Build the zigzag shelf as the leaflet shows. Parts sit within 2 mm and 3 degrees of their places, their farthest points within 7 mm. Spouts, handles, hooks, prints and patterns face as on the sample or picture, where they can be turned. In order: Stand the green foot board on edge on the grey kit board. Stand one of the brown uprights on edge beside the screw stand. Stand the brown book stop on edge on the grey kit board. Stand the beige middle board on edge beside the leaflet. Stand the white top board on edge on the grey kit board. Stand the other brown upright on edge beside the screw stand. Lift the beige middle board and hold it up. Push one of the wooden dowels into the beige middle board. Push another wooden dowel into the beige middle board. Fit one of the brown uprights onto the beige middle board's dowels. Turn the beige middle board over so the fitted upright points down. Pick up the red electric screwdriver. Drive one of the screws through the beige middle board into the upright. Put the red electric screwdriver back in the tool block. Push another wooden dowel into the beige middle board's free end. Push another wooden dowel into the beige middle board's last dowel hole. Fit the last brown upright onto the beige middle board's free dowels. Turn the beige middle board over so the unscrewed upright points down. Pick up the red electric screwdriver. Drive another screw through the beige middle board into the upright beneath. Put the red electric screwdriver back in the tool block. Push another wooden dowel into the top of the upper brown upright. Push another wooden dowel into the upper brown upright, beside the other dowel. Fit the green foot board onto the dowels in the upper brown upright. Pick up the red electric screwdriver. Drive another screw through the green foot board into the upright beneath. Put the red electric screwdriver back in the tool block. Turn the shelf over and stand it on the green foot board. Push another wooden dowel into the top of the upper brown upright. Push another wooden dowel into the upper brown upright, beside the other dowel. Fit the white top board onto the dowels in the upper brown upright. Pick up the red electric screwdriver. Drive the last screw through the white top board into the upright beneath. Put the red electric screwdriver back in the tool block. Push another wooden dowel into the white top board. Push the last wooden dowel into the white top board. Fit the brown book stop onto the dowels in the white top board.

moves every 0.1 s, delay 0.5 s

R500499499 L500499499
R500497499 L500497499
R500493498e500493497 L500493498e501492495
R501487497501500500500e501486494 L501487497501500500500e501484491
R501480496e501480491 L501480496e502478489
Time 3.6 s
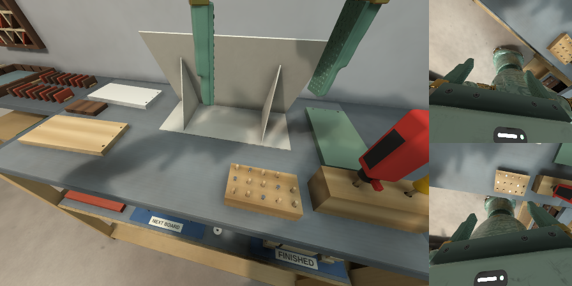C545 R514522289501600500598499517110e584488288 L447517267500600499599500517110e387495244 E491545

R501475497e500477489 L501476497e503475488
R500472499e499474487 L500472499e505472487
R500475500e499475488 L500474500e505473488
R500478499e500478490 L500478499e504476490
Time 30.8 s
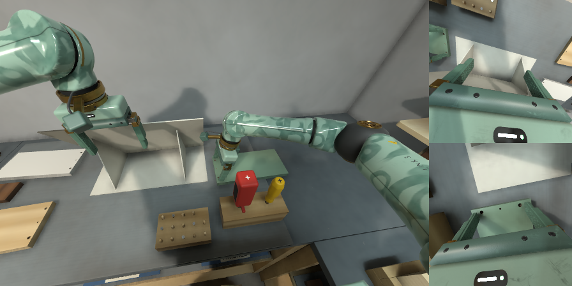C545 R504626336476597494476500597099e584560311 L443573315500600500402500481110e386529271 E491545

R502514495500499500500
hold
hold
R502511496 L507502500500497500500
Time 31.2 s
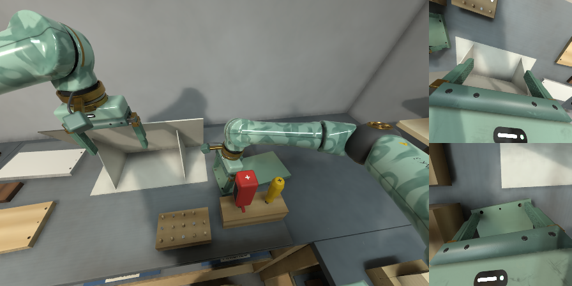C545 R505626328477597492467500594099e587560310 L443573315500600500402500481110e386529271 E491545

R502506496 L516505500500492499492
R504499496 L528510500500486497500
R508491497500498500500 L538513499500482496460
R518484501501497500500 L547516498500478496460
R528484503501496499500 L552518497500475495460
R542490505501495499500 L555519497500473495460
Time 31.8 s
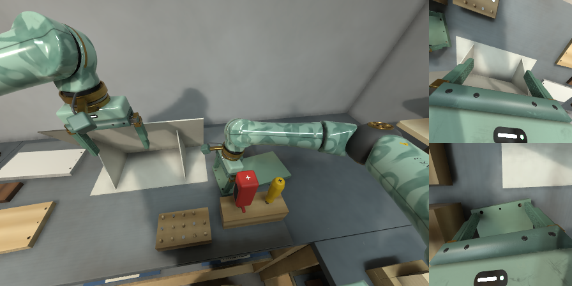C545 R506626328477597492466500594099e587560310 L446574315501600500403501476102e387529272 E491545

R551495506502494499480 L555519497499473494460
R556497507502493500500 L555519498499474494478
R558498507502493499460 L553520498499474494500
R558498507502493499460 L549523498499476494500
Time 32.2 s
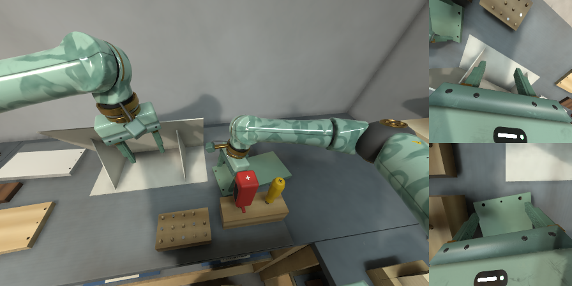C545 R513621328478597492463499593100e593557308 L464580315506600501415506447048e396530280 E491545

R558498507502492499460 L542527498498479495500
R557497507502493499460 L530535499499485496500
R557498507502493499500 L518543500500491497500
R553498507502493499500 L508546500500496498500
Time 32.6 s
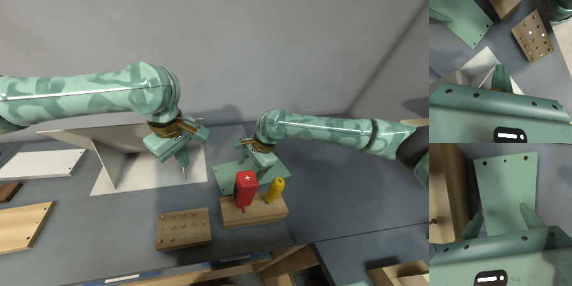C545 R536620331480598493454497589060e609554299 L487589314512599504442510419000e411531289 E491545

R546498506501494499500 L502544500
R534499504501496499500 L500534500
R522499503501497499500 L499522500
R511499501 L499510499
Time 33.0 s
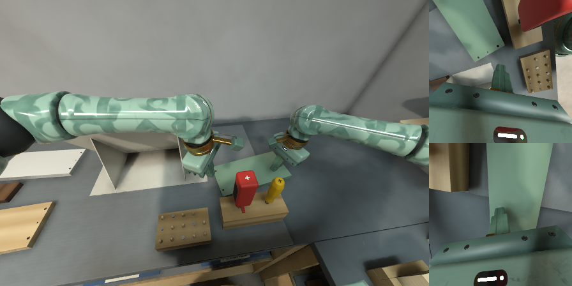C545 R560619335481598494444494583000e622552287 L500603313516599505463511408000e421539294 E491545

L499503499
L500500500
hold
hold
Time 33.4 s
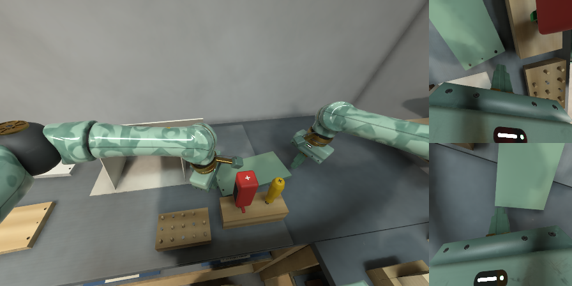C545 R576618337483598495439494579000e627550281 L501618313517598505464511407000e422549293 E491545

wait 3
R501508500 L502507499
R501516500 L504515498
R502522500500500499500 L505522497
R501523500 L504523498500500501500
R500519500 L503519498
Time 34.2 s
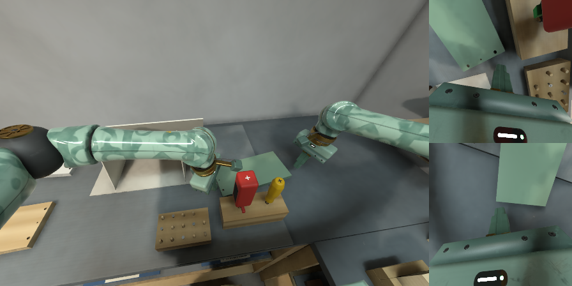C545 R577618337483598495438494579000e627550281 L501619313517598505464511407000e422550293 E491545

R499512499e498501503 L503513500
R496506498 L504507501
R494501498 L505502501
R495500498 L505499501
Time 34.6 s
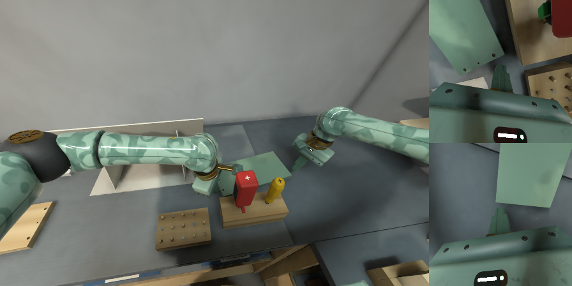C545 R577625337484599495438494579000e626553282 L503625313517598505464511407000e425556293 E491545

R495500498 L505499501
hold
hold
hold
